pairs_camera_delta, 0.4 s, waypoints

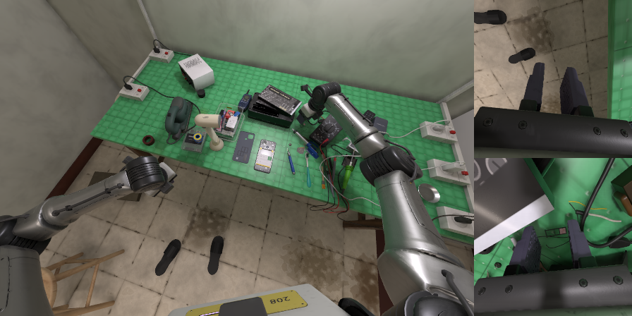R 325 -194 765, -7 29 95, 86 -46 21, 37. L -255 86 560, -16 26 95, 66 -69 30, 24. Camera 667, 0 -40 -92

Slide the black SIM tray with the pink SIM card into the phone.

R: position x=-1 y=+12 z=+30 rotation rx=+0.0 ry=-0.2 rz=-0.4 | L: position x=+0 y=+0 z=+0
